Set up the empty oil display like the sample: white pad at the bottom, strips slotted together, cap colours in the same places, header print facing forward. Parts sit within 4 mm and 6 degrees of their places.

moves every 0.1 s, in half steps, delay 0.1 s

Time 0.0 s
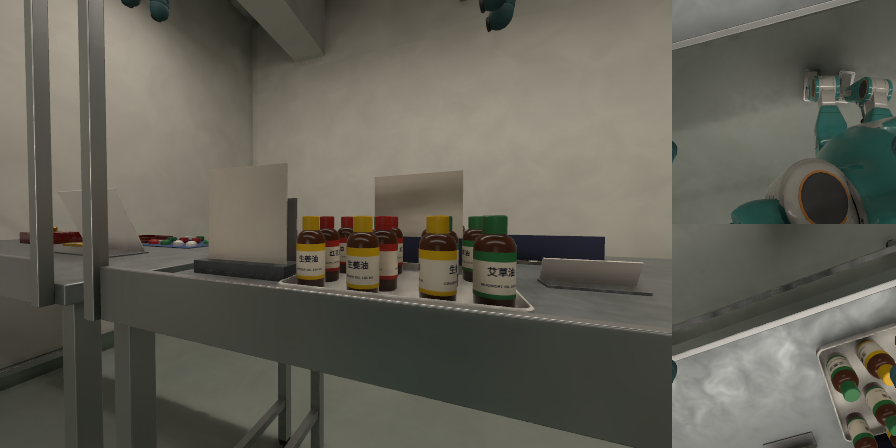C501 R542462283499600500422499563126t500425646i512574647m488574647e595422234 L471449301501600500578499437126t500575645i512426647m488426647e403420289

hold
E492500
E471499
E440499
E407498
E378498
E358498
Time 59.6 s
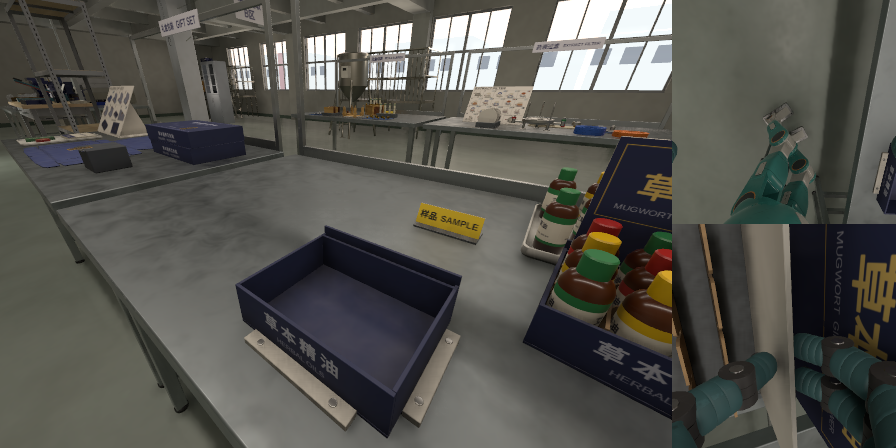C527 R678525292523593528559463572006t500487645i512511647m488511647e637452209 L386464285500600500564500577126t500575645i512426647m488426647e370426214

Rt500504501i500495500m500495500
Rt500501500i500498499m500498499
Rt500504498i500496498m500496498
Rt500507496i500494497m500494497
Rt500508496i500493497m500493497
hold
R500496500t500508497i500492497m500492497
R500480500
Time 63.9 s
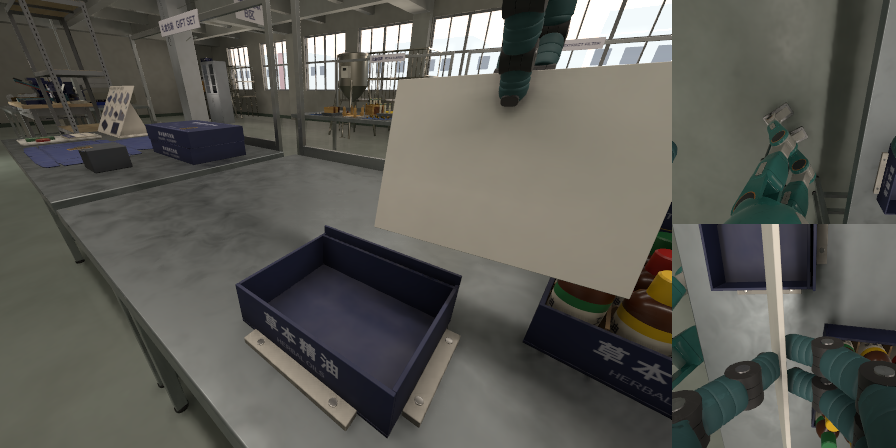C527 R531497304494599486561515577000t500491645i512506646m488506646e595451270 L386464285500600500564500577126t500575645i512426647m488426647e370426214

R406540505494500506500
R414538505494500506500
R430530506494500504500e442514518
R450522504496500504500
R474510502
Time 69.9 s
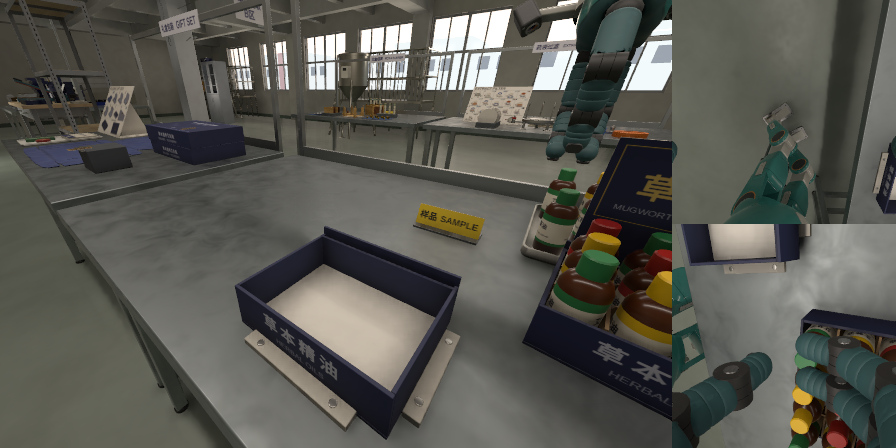C527 R558506311475592470558539571014t500484645i512515647m488515647e605462265 L386464285500600500564500577126t500575645i512426647m488426647e370426214

R604464485508500492500
R608472485508500492500
R610484485508500492500e544480450
R610494485510500492500e542482448
R610502485510500492500e538488448
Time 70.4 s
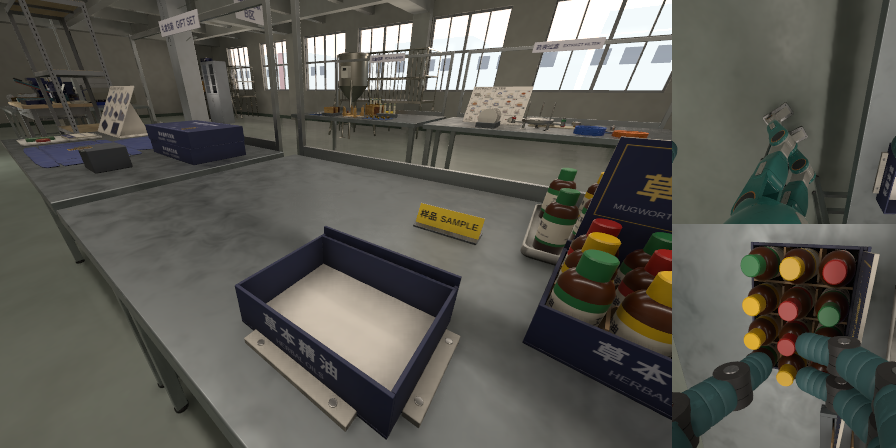C527 R587498307481596477561529574014t500484645i512515647m488515647e618456252 L386464285500600500564500577126t500575645i512426647m488426647e370426214

R612504485510500490500
R612512485508500490500
R610520485508500492500
R608530485510498492500
R604538485510498492500
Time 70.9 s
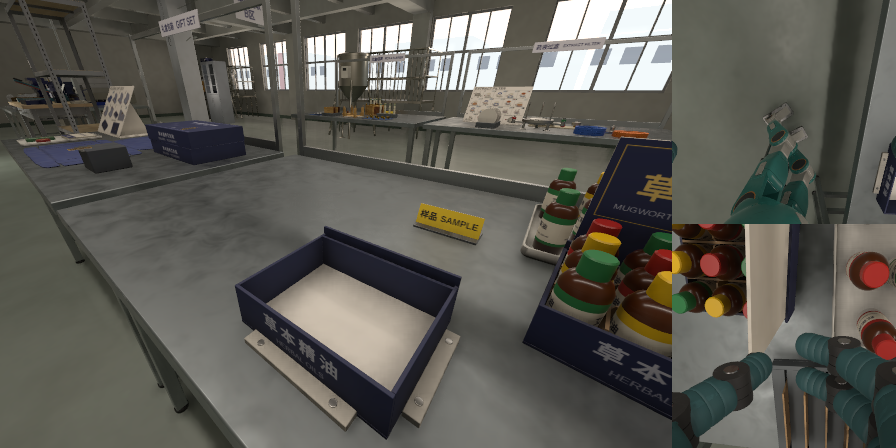C527 R617502303488598486563518576014t500484645i512515647m488515647e627455239 L386464285500600500564500577126t500575645i512426647m488426647e370426215

R598550485508500492500
R594558487508500492500
R592564489508500494500
R592564487508500494500e510512480
R588562487508500494500
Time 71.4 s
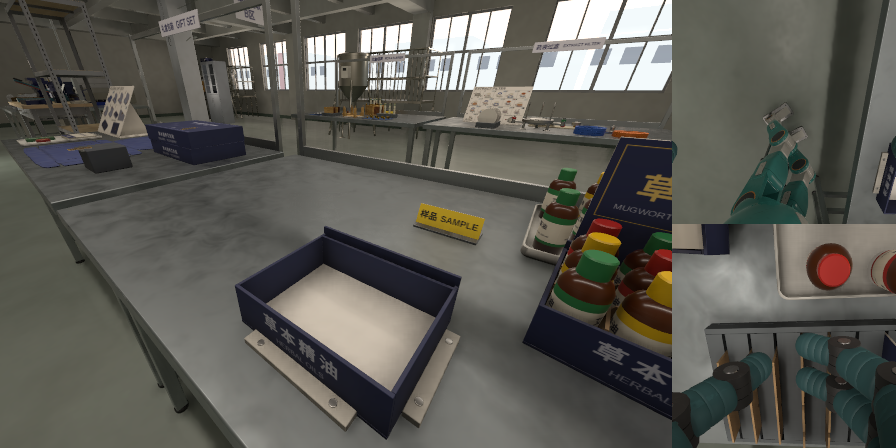C527 R643516299494600494563508577014t500484645i512515647m488515647e632458230 L386464285500600500564500577126t500575645i512426647m488426647e370426214

R582558489508500494500
R568548490508500494500
R550536492506500494500
R528520496
hold
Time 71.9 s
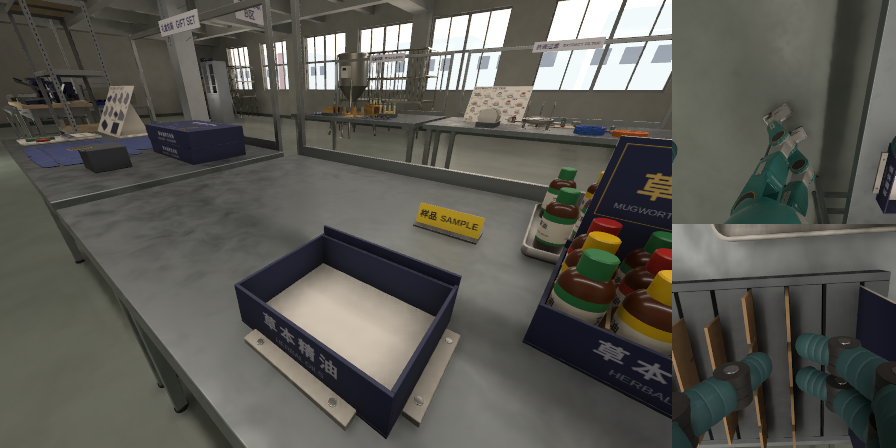C527 R661529296499600500564501577014t500484645i512515647m488515647e633463228 L386464285500600500564500577126t500575645i512426647m488426647e370426214

hold
hold
R510514492
R520530484
R526542478
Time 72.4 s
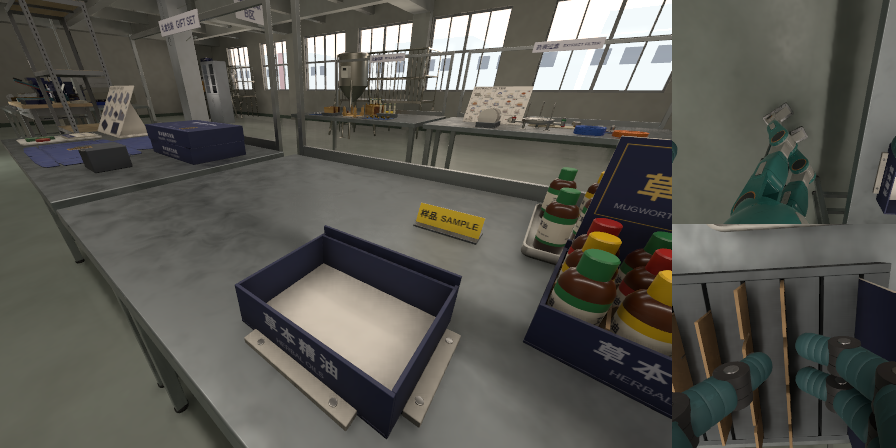C527 R663531295500600500564500577014t500484645i512515647m488515647e633463228 L386464285500600500564500577126t500575645i512426647m488426647e370426214

R526544480
R520544482
R514540488
R508534494
R502530498
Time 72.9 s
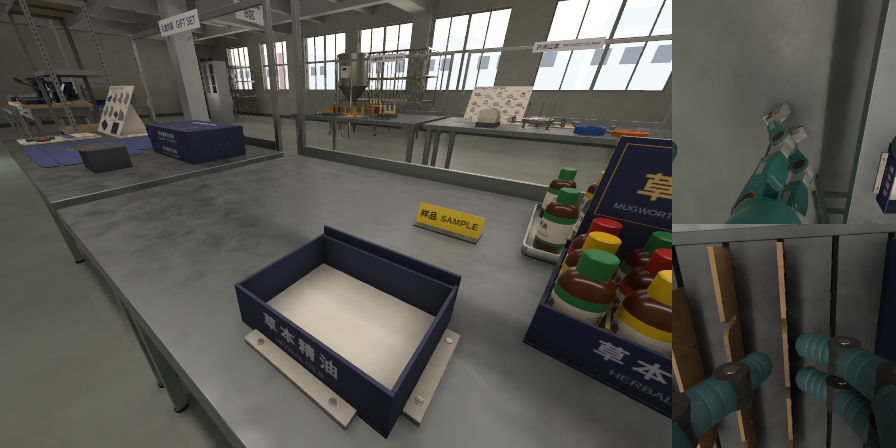C527 R669542291500600500564500577014t500484645i512515647m488515647e634468227 L386464285500600500564500577126t500575645i512426647m488426647e370426214

R498520500
hold
hold
Rt500504501i500495500m500495500
Ri500494500m500494500
Rt500505500i500494500m500494500
